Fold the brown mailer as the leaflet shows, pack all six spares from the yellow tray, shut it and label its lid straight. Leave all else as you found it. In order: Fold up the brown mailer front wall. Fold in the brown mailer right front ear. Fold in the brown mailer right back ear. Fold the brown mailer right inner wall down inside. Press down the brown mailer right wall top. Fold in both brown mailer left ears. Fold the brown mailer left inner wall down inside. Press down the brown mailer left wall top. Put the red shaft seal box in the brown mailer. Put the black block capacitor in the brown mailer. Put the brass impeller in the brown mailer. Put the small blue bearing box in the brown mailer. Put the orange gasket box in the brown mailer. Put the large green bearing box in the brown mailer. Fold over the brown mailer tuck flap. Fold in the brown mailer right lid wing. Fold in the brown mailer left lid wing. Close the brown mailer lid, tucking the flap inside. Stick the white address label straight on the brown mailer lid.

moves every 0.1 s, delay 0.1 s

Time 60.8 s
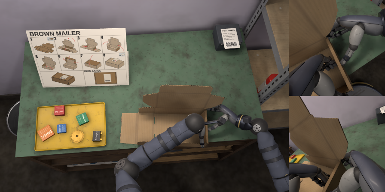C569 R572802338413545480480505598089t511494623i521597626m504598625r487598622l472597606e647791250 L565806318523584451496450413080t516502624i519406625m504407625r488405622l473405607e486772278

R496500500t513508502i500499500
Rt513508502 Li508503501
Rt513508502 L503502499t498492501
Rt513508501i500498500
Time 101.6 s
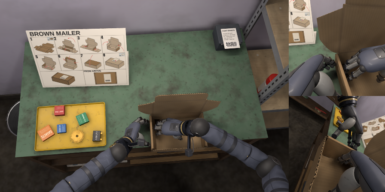C569 R529812321499600501403499524096t515487623i521602625m503602626r487607621l473602603e623778281 L508804322563578503511496401088t510505623i518402625m504403625r488402622l472402606e424742243

R499503500m502517496 L503502501t513497501
R500499511i502511495m502513496 L504501512t511497501i506502500
R501498525i501509496 L507500525500500499500t510497501
R501498533500497500500i501507497m502507497 L509500532i504502501
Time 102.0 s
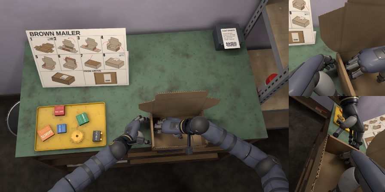C569 R531813326500600500403500524096t515487623i522610623m504611625r487607621l473603603e622777283 L507805327563577503510496401088t516505624i522401625m504403625r488402622l472402606e426742247

R501498534i500506497 L510500534500500499500t508496501i503503501
R501498533i500504498m502505498 L510499533500499499500
R501497532500498500500m502505498 L510499532i502504501
R501497533i500503498m502504498 L510499533t507496501
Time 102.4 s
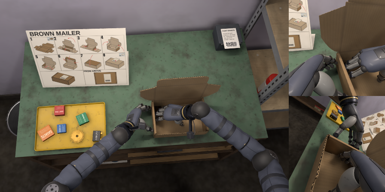C569 R533813340501600500402501522096t515487623i522610622m504610625r487607621l473603603e617772287 L509805342564577504512496401088t517505624i523401625m504403625r488402622l472402606e432743257

R501498532i500502499m502504499 L509499532
R506497521501498501500i499500500 L502500521t505496501i501505501
R510494508i499499500m502504499 L495499508500499500500e502495504
R509495502i499496501 L494500500500499500500t502498501i500503501e499496500
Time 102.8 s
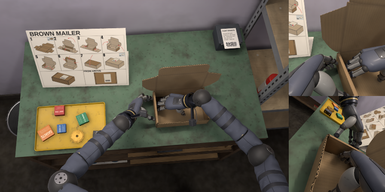C569 R536812350500600500402500520096t515487623i521609622m505612624r487607621l473603603e614768290 L510805351564577504512495401083t521502625i524405626m504403625r488402622l472402606e436741263

R505497500i500497502m499496501 Lt496501500i498499500
Rm499494501 L499500500t494502499i498497499
Rm499495501 Lt494502499i498497499
hold
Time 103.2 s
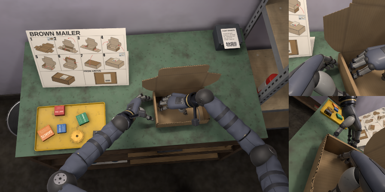C569 R537811350500600501402500520096t515487623i521606624m505607625r487607621l473603603e615768290 L509805351564577504512495401085t516503625i522403625m504403625r488402622l472402606e435741263

hold
L500499499
L500499498
hold
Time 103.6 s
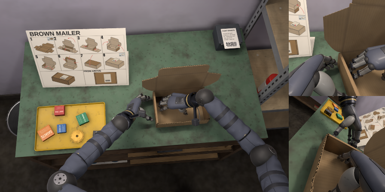C569 R537811350500600501402500520096t515487623i521606624m504607625r487607621l473603603e615768290 L509804350564577504512496401086t515503625i521403625m504403625r488402622l472402606e435741263

hold
hold
R511494501 L505481490498500516500
R520488502 L510462480497499532500
R526484502500499500500 L520463477498499539500e516471526
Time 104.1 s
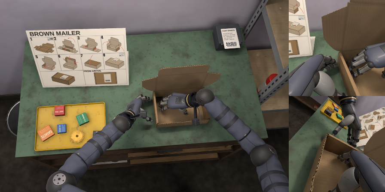C569 R540810350500600501402500520096t515487623i521606624m504607625r487607621l473603603e619767290 L510800347552586503513495401086t515503625i521402625m504403625r488402622l472402605e435736264

R526483502500498500500t500507502i500497501m500496501r500496501l500498501 L530480475497500540500e537474543
R519472498507488500500t500509501i500489501m500488500r500489501l500496502 L523497483498500529500
R511458491516477499500t500508501i500494501r500494500l500496502 L509508494499500513500
R522462485514484499500t500505500i500496500m500495500r500496500l499497502 L500512498
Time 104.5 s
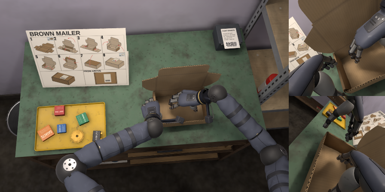C569 R549799350499600508400499508088t515495624i521597626m504598625r487599622l473598606e628764291 L517794339508600501515499401086t515503625i521402625m504403625r488402622l472402605e446730277

R542477483505500501500m500499500r500497500 L498511498
R558489485498510502500t500508501i500496500m500498500 L500513498
R562493487496513502500t500501500i500500499m500499500 L501515500
R560495488495518503500i500499500 L500504500i499503501
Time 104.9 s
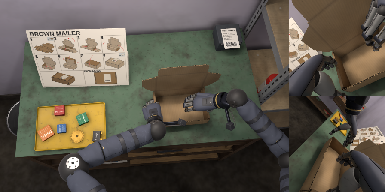C569 R568789343498599517400497507079t515501625i521595626m504595625r487596622l472596607e648764282 L517796338507600503515502401087t515503625i521400625m504403625r488402622l472402605e447732276

R558496488494524504500 L497489499496501500500
R559497487492529506500i500499500 L487482494498513500500i500504501
R559497485491532508500 L474483485502529501500i500501500e463482466
R540497487494523505500 L468488479504536502500
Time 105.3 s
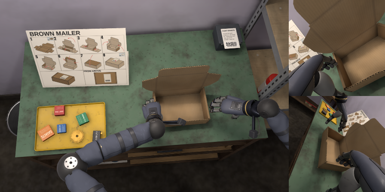C569 R594787337495600508411492544081t515499624i521594626m504595625r487596622l472596606e669763263 L514792337506600501501501400085t515503625i521403626m504403625r488402622l472402605e438727270

R514498494 L467491479504537501500i500499500e464483456
R500500501499501500500e503496499 L469494483503534500500e473483461
L473495487503530500500
L477495487503527501500
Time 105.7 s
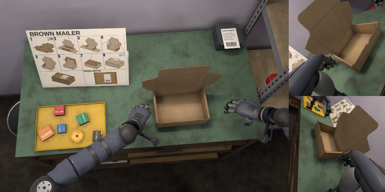C569 R600787335493600505418491557081t515499624i521595625m504595625r487596622l472596606e673760260 L500788329505600504451506413086t515503625i521403626m504403625r488402622l472402605e426721253

L480495488503523501500
R500500499 L488496493502514500500
hold
hold
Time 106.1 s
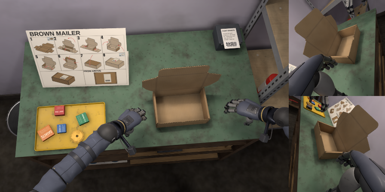C569 R601787335493600505418491557081t515499624i521595625m504595625r487596622l472596607e673761260 L493786325506600506430509430086t515503625i521403626m504403625r488402622l472402605e423721247

hold
hold
hold
B506500500
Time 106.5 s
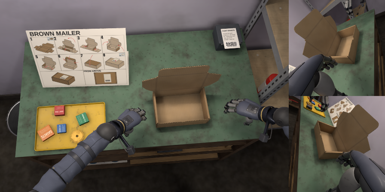C569 R601787335493600505418491557081t515499624i521595625m504595625r487596622l472596607e672761260 L493787325506600506430508429086t515503625i521403626m504403625r488402622l472402605e423721247

B519500500
B532500500
B539500500
B535500500
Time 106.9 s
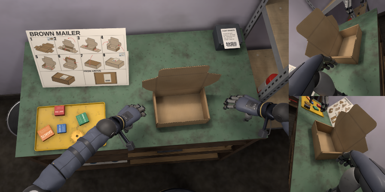C569 R600786344493600505418491557081t515499624i521595625m504595625r487596622l472596607e672761272 L493786334506600506430509429086t515503625i521403626m504403625r488402622l472402605e422721259

B521500500
L500497495
hold
hold
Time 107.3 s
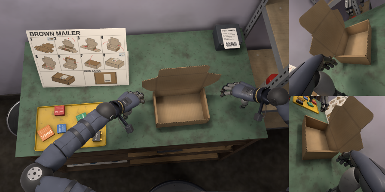C569 R599788354493600504418492557081t515499624i521595625m504595625r487596622l472596607e671761278 L492788344506600505430508429086t515503625i521403626m504403625r488402622l472402605e422721264

hold
hold
hold
hold
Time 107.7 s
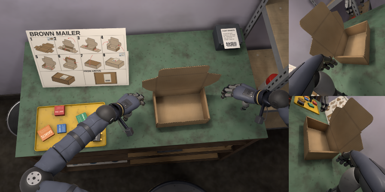C569 R599787352493600505418491557081t515499624i521595625m504595625r487596622l472596606e671761277 L492787343506600506430508429086t515503625i521403626m504403625r488402622l472402605e422721264

hold
Lt500501500i500499500
Lt500503500i501497500m500498500r500509500l500502501
Lt500506499i502494499m501495500r500532492l502523505
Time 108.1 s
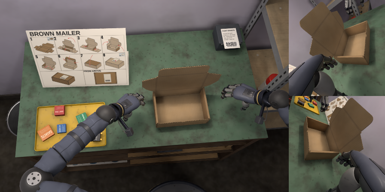C569 R599787352493600505418491557081t515499624i521595625m504595625r487596622l472596607e671761277 L492787342506600506430508429087t515504625i521402626m504402625r488402622l472402606e422721264

Lt500507499i503494499m502493500r502555466l506551492
Li502495499m502493500r502545451l507555465
Lt500503499r502522460l504531452
Ll501508467
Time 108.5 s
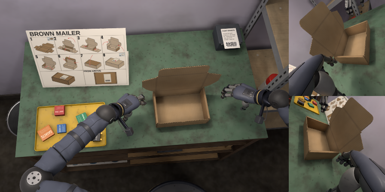C569 R599787352493600505418491557081t515499624i521595625m504595625r487596622l472596606e671761277 L492787342506600506430508429096t515511623i524394624m506395625r490460580l479461585e422721264

hold
Lr500500498l500499496
Rt500499500i500501500 Lr500500498l500499497
Rt500497500i501504500m500502500r500490499l501498501 Lr500500498l500499497
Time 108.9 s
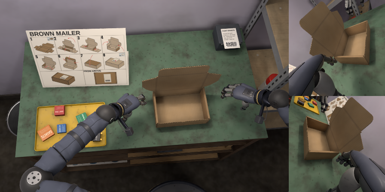C569 R599787352493600505418491557081t515499624i521595625m504595625r487596622l472596607e671761277 L492787342506600506430508429096t515512623i524394624m506394625r490461570l479461562e422721264

Rt500493500i502508500m501506501r500469491l503477504 Lr500500498
Rt500491499i502508499m501509500r502448465l506451491
Rt500493499i501505499m502509500r503458449l507447464 Lr500500498
Rt500496499i501503499r502480461l503471453 Lr500499499
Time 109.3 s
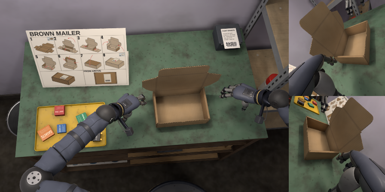C569 R599787352493600505418491557096t515490624i523603625m505602626r489549599l476556605e671761277 L492787342506600506430508429096t515512623i524394624m506394625r490461568l478461560e422721264

Rl500493466 Lr500499499
Rl500501485 Lr500499499
Rr500500495l501500495 Lt500498501i500501500m500501500
L489501501499491501500t500486501i500509501m500509500
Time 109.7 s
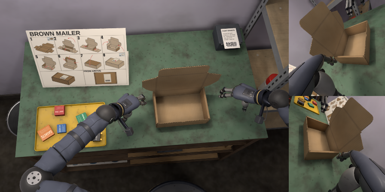C569 R599787352493600505418491557096t515488623i524605624m507606626r490540571l478539562e671761277 L492787342506600506430508429096t515512623i524394624m506394625r490460567l478461559e422721264

L471501503498476502500t500483501i500513501m500512500
L459501505497466503500i500511500m500512500
L456502505497463503500t500489500i500510500m500512500
L457503506497463503500t500493500i500510500m500512500
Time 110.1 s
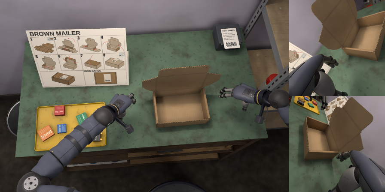C569 R599787352493600505418491557096t515488623i524605624m507606625r490540566l479539560e671761277 L479787343501600503460504409073t515495624i524408626m506407625r490460566l478461559e419721258

L457502506497464504500t500493500i500501500m500501500
L456502506497464504500t501483499i500505500m500505500r500500497l501500498e502498503
L456503506497463504500t500498500i500501500m500502500r500500499l501500500
L456502506497463504500t501491499i500508499m500509499r500500499l500500499
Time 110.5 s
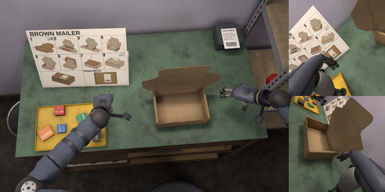C569 R599787352493600505418491557096t515488623i524605624m507606625r490540566l479539560e671761277 L460788346496600498513499401052t515482624i524415626m506415625r490460565l479461558e419721258

L456503505496463504500t500508501i500501500m500501500r500500501l500500501
L456503506496464504500t500507500r500500501
L456502506496464504500i500498500e509498520
L456502506496463503500e510499522
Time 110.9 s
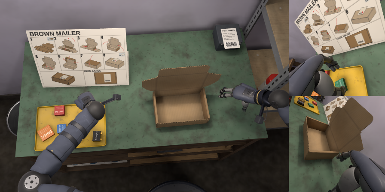C569 R599787352493600505418491557096t515488623i524605624m507606625r490540566l479539560e671761277 L443789348494600492557496418053t515486625i524418626m506418625r490460566l479461559e421721262

L456502506497463504500t500501500e512500523
L456505505496464504500e514502525
L455507505496465504500e517505528
L456514505497469503500e519510529
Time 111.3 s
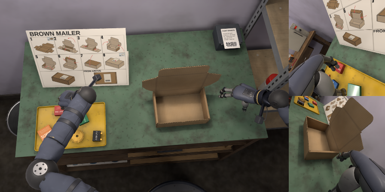C569 R599787352493600505418491557096t515488623i524605624m507606625r490540566l479539560e671761277 L424790350497599484592497460057t515489624i524417625m506417625r490460566l479461559e426721272

L457524504498474503500e520516527
L460528502498479502500
L475519501499488501500
hold
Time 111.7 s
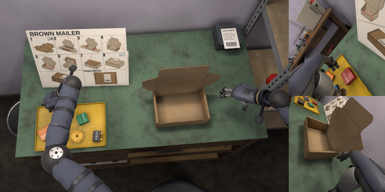C569 R599787352493600505418491557096t515488623i524605624m507606625r490540566l479539560e671761277 L404800351501598480600499503057t515489624i524417625m506417625r490460566l479461559e436729285

L500500500500500501500
hold
hold
hold
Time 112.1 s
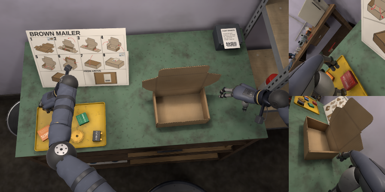C569 R599787352493600505418491557096t515488623i524605624m507606625r490540566l479539560e671761277 L403800352501598480600500504057t515489624i524417625m506417625r490460566l479461559e436729285

hold
hold
L500500500
hold
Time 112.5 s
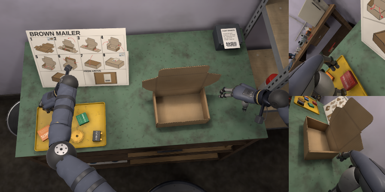C569 R599787352493600505418491557096t515488623i524605624m507606625r490540566l479539560e671761277 L403801352500598480600500504057t515489624i524417625m506417625r490460566l479461559e436729285

hold
hold
L502514497500498500500
L503527495500497500500
L502529497
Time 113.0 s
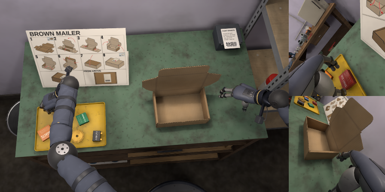C569 R599787352493600505418491557096t515488623i524605624m507606625r490540566l479539560e671761277 L404807351501598479600500506057t515489624i524417625m506417625r490460566l479461559e437732286

L501521499
L500511500
L500503500500500500500
hold
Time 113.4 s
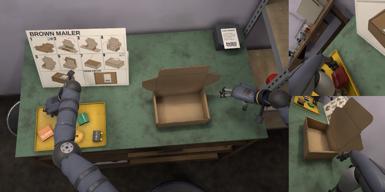C569 R599787352493600505418491557096t515488623i524605624m507606625r490540566l479539560e671761277 L404812351501598479600500506057t515489624i523418625m506417625r490460566l479461559e439735287

Lt500495500i500504500m500504500
Li500505500m500505500
Lt500495500m500505500
Lt500496500i500505500m500505500
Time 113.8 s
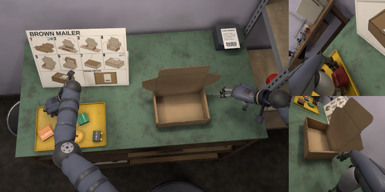C569 R599787352493600505418491557096t515488623i524605624m507606625r490540566l479539560e671761277 L404812351501598479600501506050t515485624i523419625m506421625r490460566l479461559e439735287

Lt500496500i500505500m500505500
Lt500496500m500505500
Lt500501500i500505500m500501500
hold
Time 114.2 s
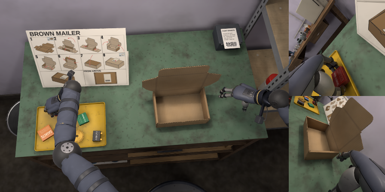C569 R599787352493600505418491557096t515488623i524605624m507606625r490540566l479539560e671761277 L404812351501598479600501506044t515483624i523424625m506425626r490460566l479461559e439735287

Li501505500
Li501505500
hold
Lt500497500i500501500m500502500
Lt500491499i499503499m500504499r500500499l500500499
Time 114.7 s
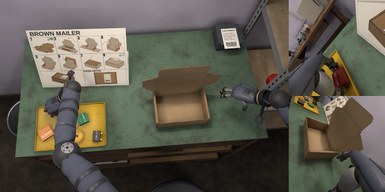C569 R599787352493600505418491557096t515488623i524605624m507606625r490540566l479539560e671761277 L404812350501598479600501506044t515485624i524426626m506425626r490460566l479461559e439735287

Lt501486498i499506499m500506498r500500497l500500497
L500498500t501485498i499507499m500507498l501500497
L500481499t501485498i499509499m500508498r500500497
L500465499r500500497l501499498
